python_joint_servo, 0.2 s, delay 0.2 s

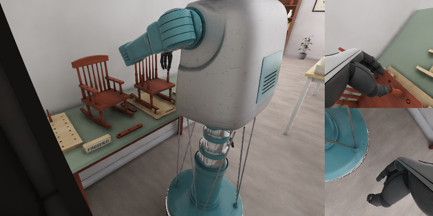R joints -12 22 -31 54 19 -31 15, 35 -299 458, -66 -6 -75, 74 7 -67, 24, tips 15 19 124, 16 74 126, 6 43 74. L joints 74 0 -81 97 33 -92 74, 452 -106 949, 0 0 -100, -97 26 0, 31, tips 14 -22 125, 24 -68 125, 7 -68 125. Torso joints 312. Base. Camera -307 646 1260, 63 -60 -49, -69 -73 0
right.servo_j([-0.217, 0.384, -0.548, 0.942, 0.336, -0.547, 0.258])
right.gripper.move(0.024)
right.move_thumb(0.015, 0.019, 0.124)
right.move_index(0.016, 0.074, 0.126)
right.move_middle(0.006, 0.043, 0.074)
left.servo_j([1.299, 0.001, -1.406, 1.693, 0.567, -1.601, 1.286])
left.gripper.move(0.031)
left.move_thumb(0.014, -0.022, 0.125)
left.move_index(0.024, -0.068, 0.125)
left.move_middle(0.007, -0.068, 0.125)
torso.move(0.312)
base.move(0.000, 0.000, 0.000)

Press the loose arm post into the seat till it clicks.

right.servo_j([-0.219, 0.386, -0.547, 0.947, 0.335, -0.549, 0.260])
right.gripper.move(0.025)
right.move_thumb(0.015, 0.019, 0.125)
right.move_middle(0.006, 0.043, 0.075)
left.servo_j([1.310, 0.001, -1.395, 1.712, 0.571, -1.626, 1.287])
left.gripper.move(0.030)
left.move_thumb(0.017, -0.023, 0.125)
left.move_index(0.024, -0.067, 0.126)
